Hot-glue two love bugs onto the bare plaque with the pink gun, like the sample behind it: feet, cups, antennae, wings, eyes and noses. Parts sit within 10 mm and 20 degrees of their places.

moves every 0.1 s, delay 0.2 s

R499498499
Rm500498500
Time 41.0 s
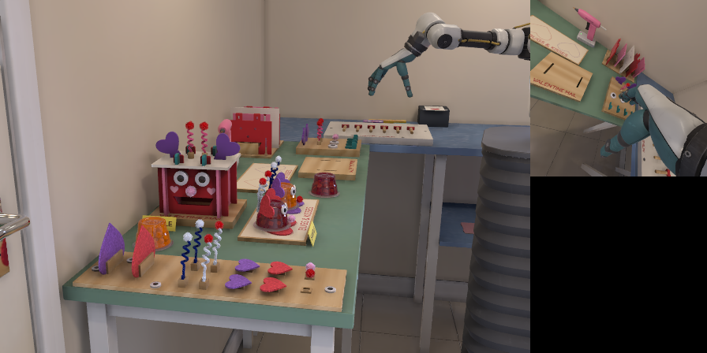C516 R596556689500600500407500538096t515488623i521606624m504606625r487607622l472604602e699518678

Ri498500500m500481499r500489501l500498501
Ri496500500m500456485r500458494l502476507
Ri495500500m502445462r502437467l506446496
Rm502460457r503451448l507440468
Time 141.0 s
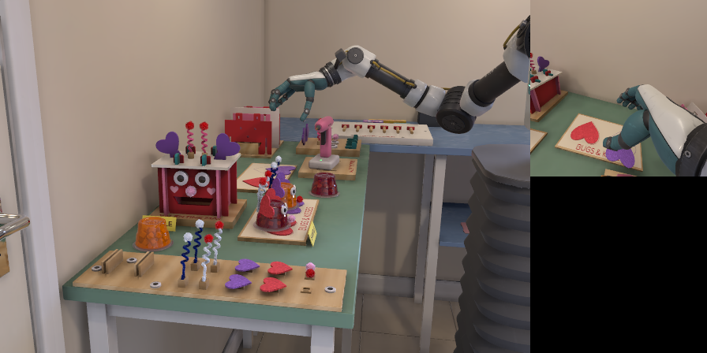C516 R516561639459582461410471532076t515501625i521592626m504592625r488593621l472594607e627556618

R542492537486508510500
R539490532487509508500
R535489529486511506500
R534496531482512505500
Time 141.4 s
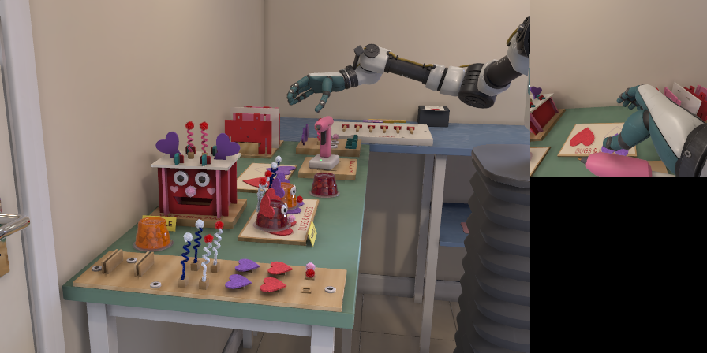C516 R530558656446564446417471548076t515501625i521592626m504592625r488593621l472594607e644541628

R535505534477513506500
R533522529474509507500
R528538517473504509500
R518553496475498510500
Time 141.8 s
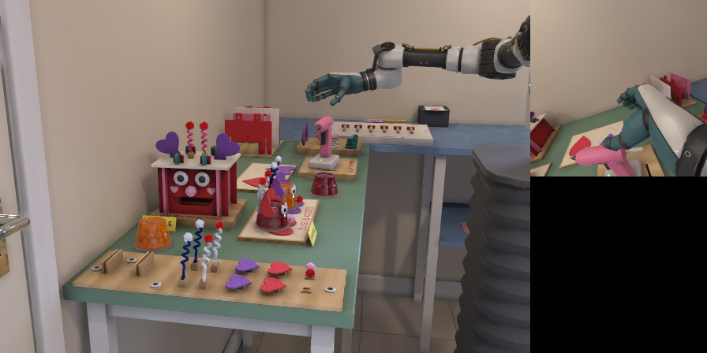C516 R542557669433547443428478566076t515501625i521592626m504592625r488593621l472594607e654526632

R508556479478494510500
R500546472483493508500
R497532474488494505500
R497516483494496502500
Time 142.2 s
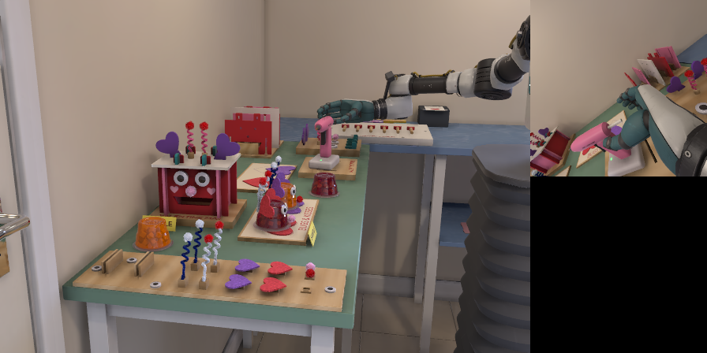C516 R550573671428518433431493572076t515501625i521592626m504592625r488593621l472594607e650541628

hold
hold
R501498498500500500500
R501498498
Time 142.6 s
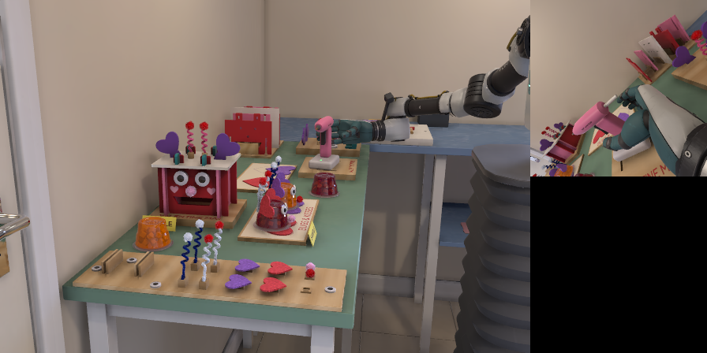C516 R549582664432507427427497568076t515501625i521592626m504592625r488593621l472594607e644549624

Rt500491500i500509500m500510500r500509500l500507497
Rt500487498i500514498m500514500r500514500l500509496
Rt500489498i500511498l500508496
Rl500505497
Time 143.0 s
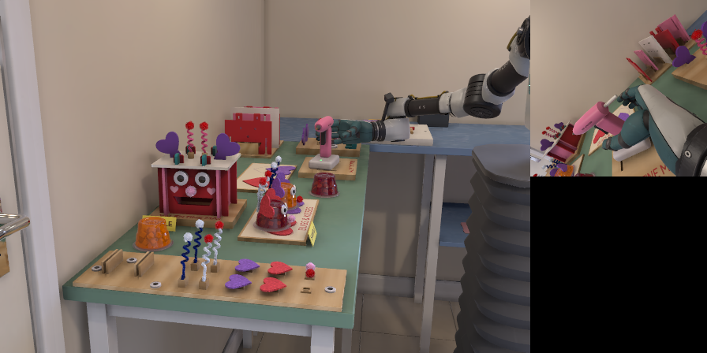C516 R549582664432507427427497568088t515495625i521598626m504598625r488598622l472598606e644550624

hold
hold
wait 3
R492501489t500509501i500490501m500490500r500490500l499495503
R483504479500499500500t500512501m500487500r500488500
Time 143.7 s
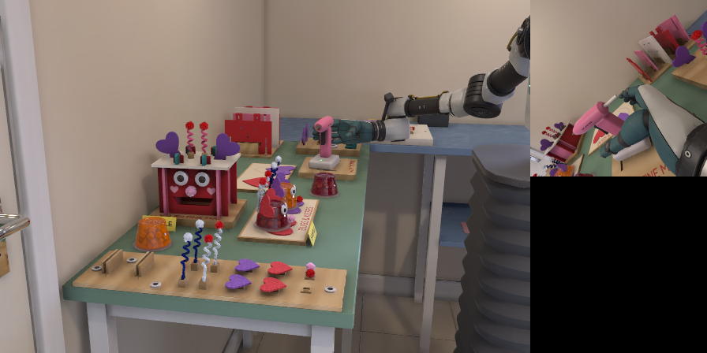C516 R549582664432507427427497568096t515488623i521606624m504606625r488607621l473602603e644550624

R475505471t500508501i500492501m500489500r500489500l500495502
R474503471500499500500t500506500i500495500l500496502
R476501472t500508501i500493501l500498501
R479501475t500503500i500498500
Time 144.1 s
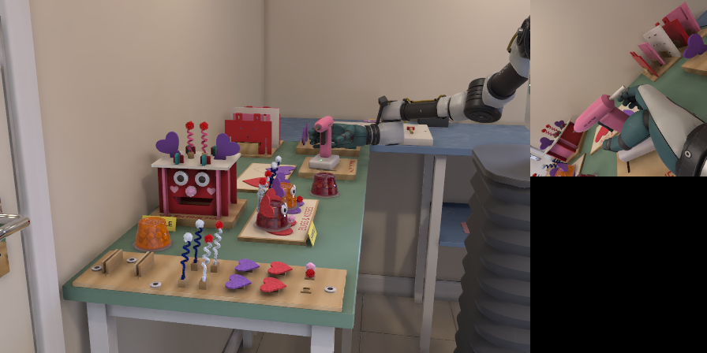C516 R543584657433507426426497567081t515498624i521595625m504594625r488594621l473595607e644552622

R485500481
R490499487
R495498493t500499500
hold
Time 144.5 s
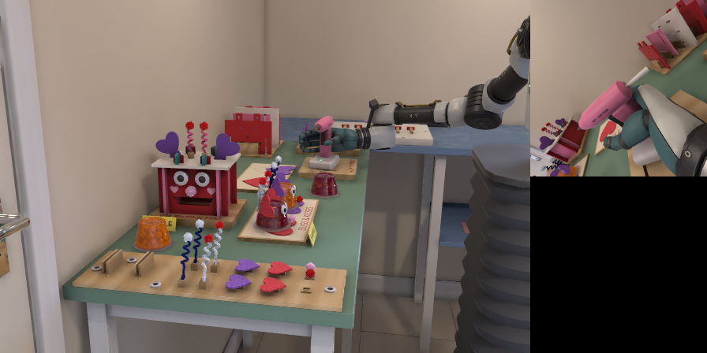C516 R535585649433507426426497567075t515502625i521592625m504593625r488593622l472594607e643556620

hold
hold
Rt501505500i500493500m500493500r500493500l500496502
Ri500483501m500487501r499484500l496494502
Ri502492503m499492504r496489502l497483504
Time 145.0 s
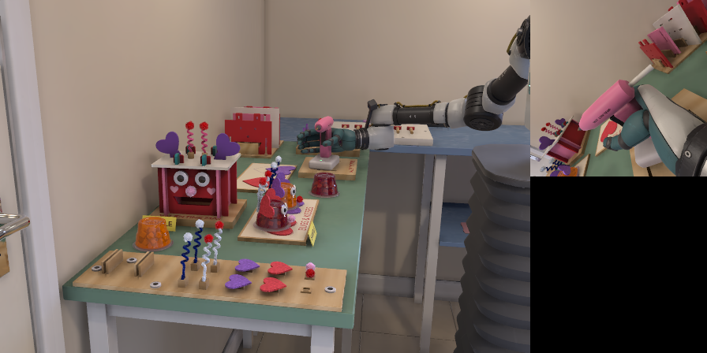C516 R534585648433507426426497567076t515502625i521592625m504593625r488593622l472594607e643557619

Ri502492502m499492503r498483498l498483503
Rt500501500i501492501m499490502r500483497l499483502
Ri499488500m500488500r502483496l501484500
Ri499489500m501487499r502484494l504485499
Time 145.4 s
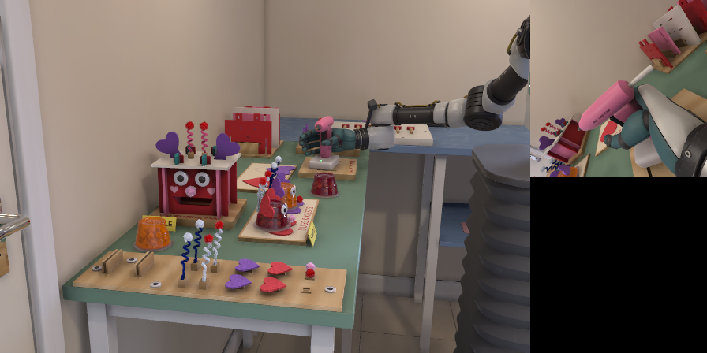C516 R534585648433507426426497567058t516506625i523579628m503580629r485573621l469576612e643557620

Ri499488499m501487498r502485493l506486498
Ri499487498m501487498r502486492l506486496
Ri499488498m500489498r502487491l506487495
Rm500493498r502488490l506487494
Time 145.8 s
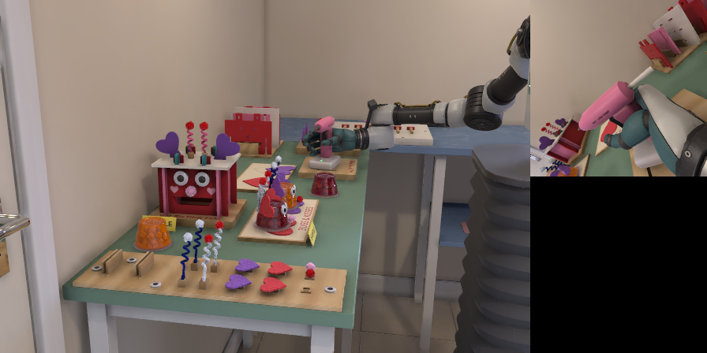C516 R534585648433507426426497567039t516507625i522561627m504561627r488550612l474554610e643557620

Rr502489489l505488493
Rr502490489l505488492
Rt501512500i500495497m501488492r501491489l501500498
Rm501487492r501492488l503494494
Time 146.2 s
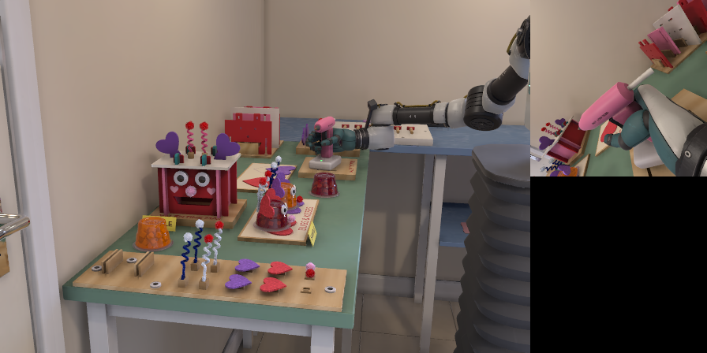C516 R534585648433507426426497567032t516507625i521554626m504555625r490536600l479540603e643557620

Rt501510500i500495497m501490492r501493487l504492492
Rt501509500i499495497m501495494r501494488l504492492
Rt500506500i499495496m500497494r500497490l505494492
Rt499503501i500496497m500497495r500499492l505495491
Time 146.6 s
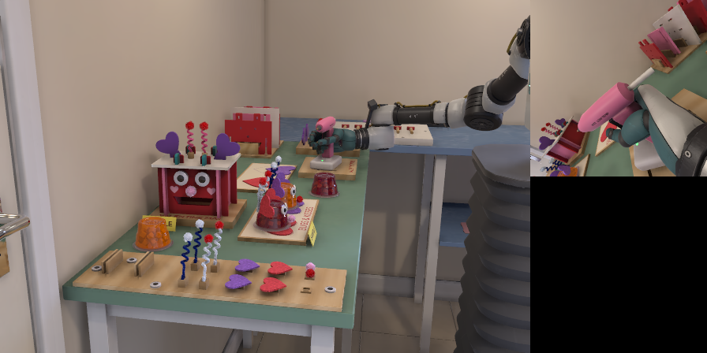C516 R534585648433507426426497567012t517518625i521548622m505542616r492526585l481532595e643557619

Rt498499501i500496496m500498494r500499491l506496491
Rt498496501i500496496m500498495r500500493l505497493
Rt497492501i500496496m500498495r499501495l503498494
Rt497490500i500497496m500499496r499502495
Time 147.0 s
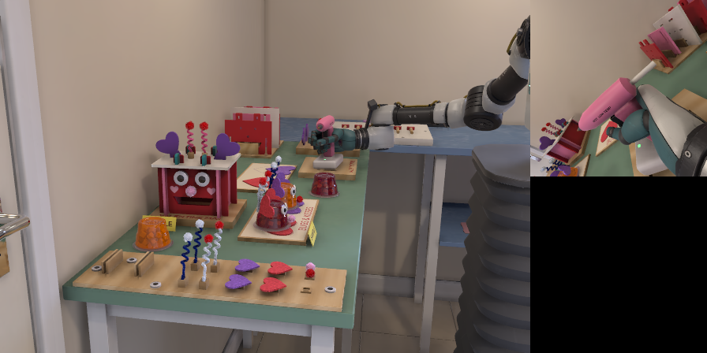C516 R534585648433507426426497567005t516520626i520542617m505538608r492524576l483527587e643557619

hold
hold
Rt502513497i500497495
Rt504518496
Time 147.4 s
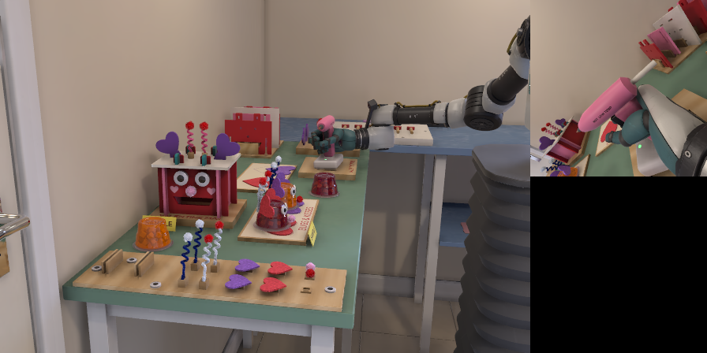C516 R534585648433507426426497567013t514509626i520538612m505537603r492525575l483526585e643557619

Rt504520495i500497495
R501499499i499498495
Rt501503500i499498495
Rt500500501
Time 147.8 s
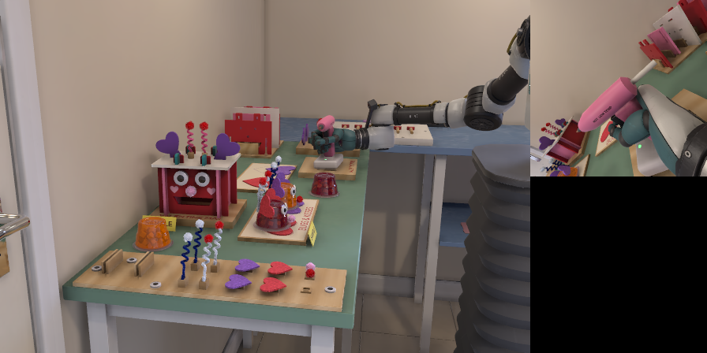C516 R534585648433507426426497567000t517527622i520535606m505537603r492525575l483526585e643557619

R500499499
hold
hold
R501487499
R500475499501500500500
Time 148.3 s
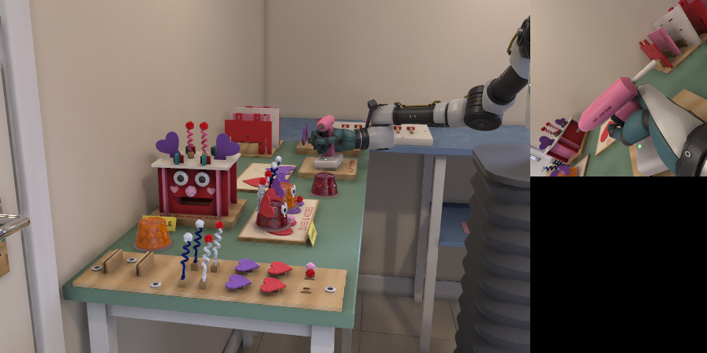C516 R534585648433507426426497567000t518525623i519533603m505537603r492525575l483526585e643557619

R496467499505501500500
R492470499510502500500t485491500
R484473502520504501500t483486500
R476476505529504501500t485484499
